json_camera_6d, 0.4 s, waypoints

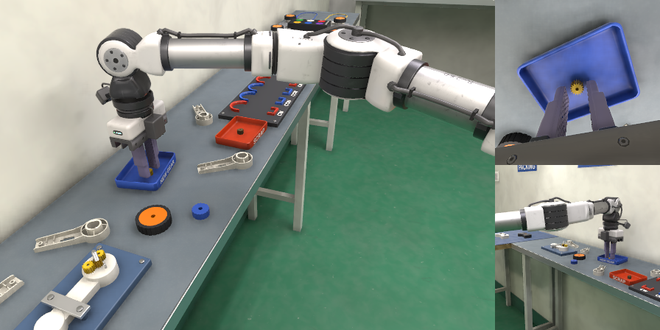R -193 3 716, 4 82 57, 37 -54 76, 23. Camera 424, -3 -82 -56
{"arm": {"position": [-0.193, 0.003, 0.716], "rotation": [-0.930, -0.180, 0.321, 0.366, -0.540, 0.758], "gripper": 0.023}}

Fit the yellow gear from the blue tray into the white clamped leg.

{"arm": {"position": [-0.193, 0.008, 0.719], "rotation": [-0.930, -0.181, 0.319, 0.365, -0.541, 0.758], "gripper": 0.015}}
